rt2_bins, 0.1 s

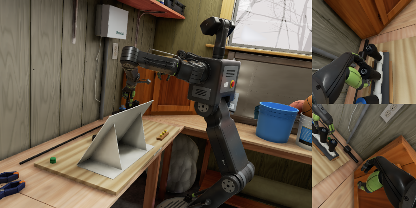R 518 -207 331, 0 0 -100, 83 56 0, 35, tips 15 22 124, 24 72 126, 6 72 126, -10 40 66, -22 39 60. L 507 156 181, 0 2 -100, -80 60 1, 45, tips 15 -17 124, 23 -78 125, 6 -77 125, -10 -43 56, -22 -42 50. Base. Camera -573 1315 584, 58 -78 -24, -78 -62 12

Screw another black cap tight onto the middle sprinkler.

0 128 128 128 128 128 128 164 128 128 128 128 128 128 128 128 128 128 128 128 128 128 128 129 128 128 128 128 110 175 128 128 128 128 128 128 128 128 128 128 128 128 128 128 128 128 128 128
